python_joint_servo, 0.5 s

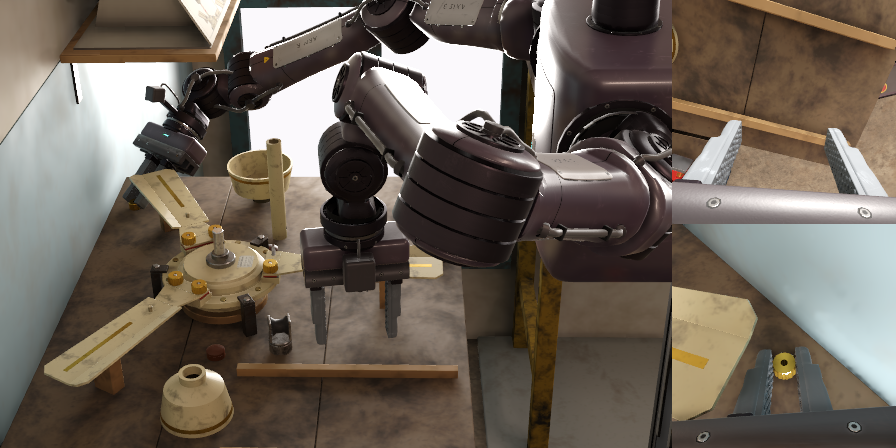R joints 82 42 -129 37 15 53 -86, 720 -356 17, 49 65 -58, 80 -60 0, 18. L joints 127 50 -110 135 -79 22 -86, 347 168 143, 0 -1 -100, -98 -18 0, 67. Torso joints 641. Base. Camera 290 1168 861, 6 -86 -50, -100 -6 -3
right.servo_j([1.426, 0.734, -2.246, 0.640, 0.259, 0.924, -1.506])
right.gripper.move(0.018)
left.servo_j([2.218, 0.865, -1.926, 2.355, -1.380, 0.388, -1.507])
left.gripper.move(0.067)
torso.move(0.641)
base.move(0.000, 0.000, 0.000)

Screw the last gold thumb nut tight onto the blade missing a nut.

right.servo_j([1.437, 0.738, -2.253, 0.655, 0.256, 0.917, -1.506])
right.gripper.move(0.011)
